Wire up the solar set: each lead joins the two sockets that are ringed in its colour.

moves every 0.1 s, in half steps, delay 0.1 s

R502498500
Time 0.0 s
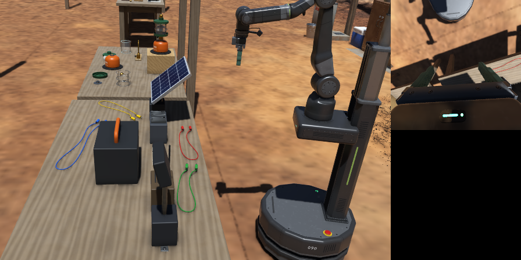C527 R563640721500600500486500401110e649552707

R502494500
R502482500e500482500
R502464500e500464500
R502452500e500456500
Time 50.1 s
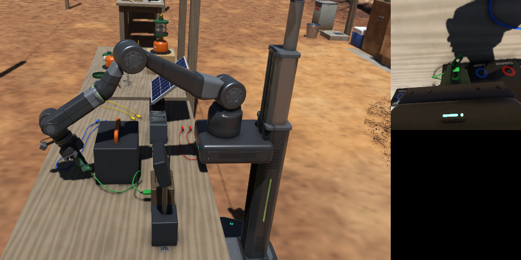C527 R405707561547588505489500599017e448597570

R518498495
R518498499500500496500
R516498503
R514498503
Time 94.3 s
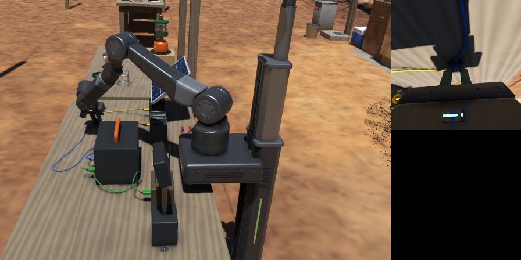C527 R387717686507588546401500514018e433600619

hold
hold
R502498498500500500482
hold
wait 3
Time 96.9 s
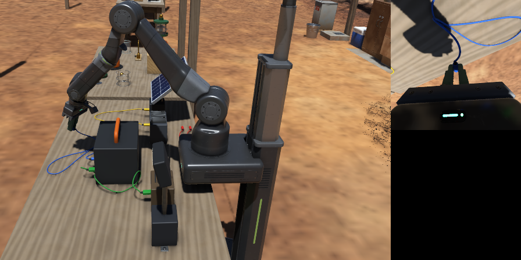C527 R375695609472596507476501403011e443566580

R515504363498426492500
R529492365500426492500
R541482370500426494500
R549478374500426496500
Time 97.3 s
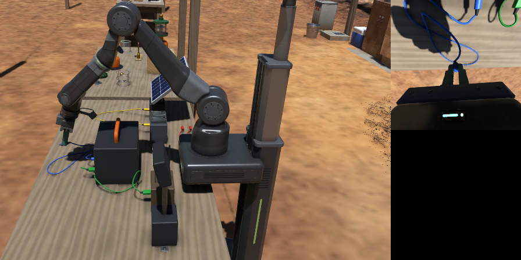C527 R379695580478597493531500405011e446563568

R557476380500426500500
R565476381498426500500
R572478385496424502500
R576482389494424502500
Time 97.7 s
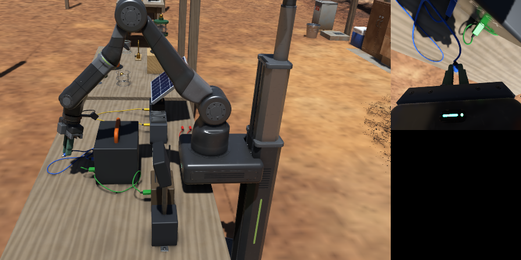C527 R392690554485597482576500435011e455556557

R582490391492426502500
R586496393490426502500
R590502394488424500500
R592508398488424498500
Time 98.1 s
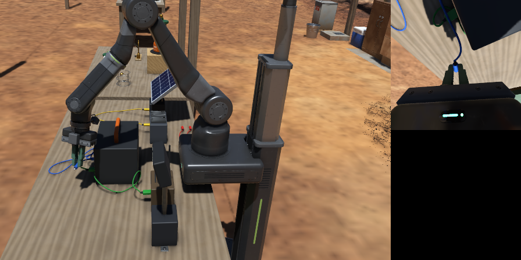C527 R409689531495596471599500486011e462553548

R594516400488422496500
R596522404488422494500
R597528408488422494500
R599532412490420494500
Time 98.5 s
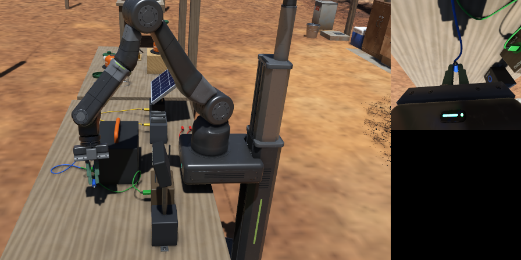C527 R429693510516593467591500542011e463556536

R599534416492418492500
R595538420494416492500
R589540428496416494500
R584536437498416496500
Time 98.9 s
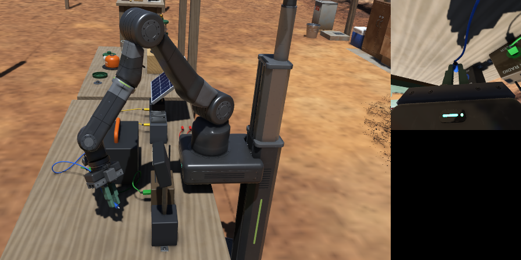C527 R450701492538590479549499587011e466565517

R566530453498426498500
R547522470500438498500
R530512487500454498500
R520504495498470500500
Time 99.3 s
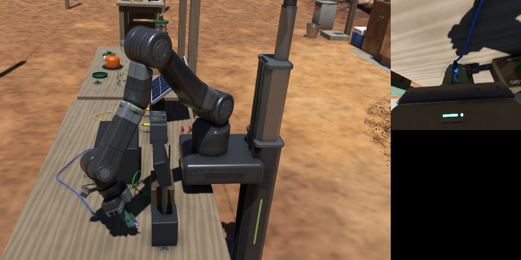C527 R463707482545589502498499600011e473572504

R514502501498486500500
R512500504
R508498502
hold
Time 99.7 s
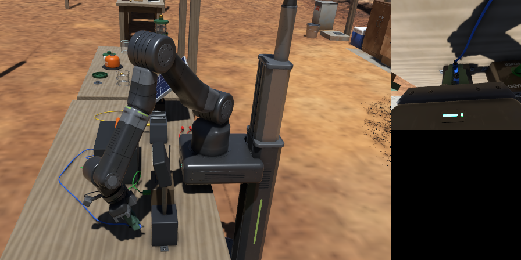C527 R465708482545589505489500599011e474572503

hold
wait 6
R502500504
hold
hold
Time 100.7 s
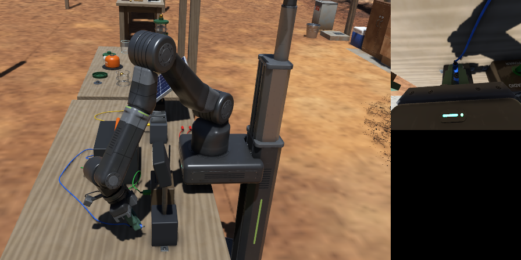C527 R466708482545589505489500599011e474572503

hold
R510498504500500504500
R518496503
R520496503500498502500
R516498503
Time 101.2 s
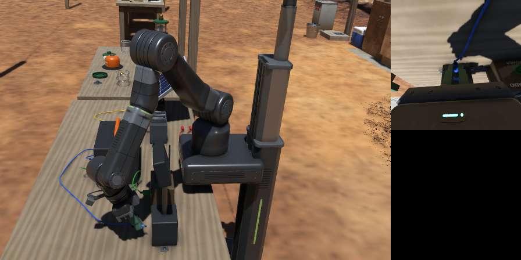C527 R468707482544590505489499599011e476571502

R516500503
R516498503
R514498503
R514498505500500500500
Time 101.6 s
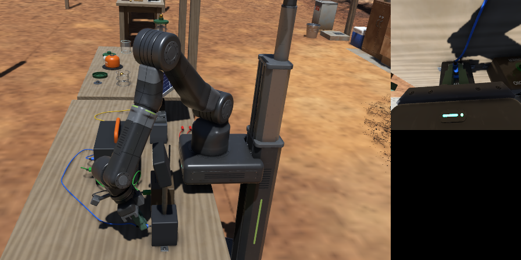C527 R471707482543590505488500599011e478570502

R514498505
R518498507
R520498507
R520498507
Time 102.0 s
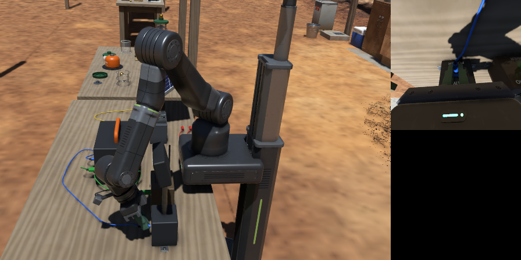C527 R473707483542590505489500599011e480569502

R522498507
R526498507
hold
hold
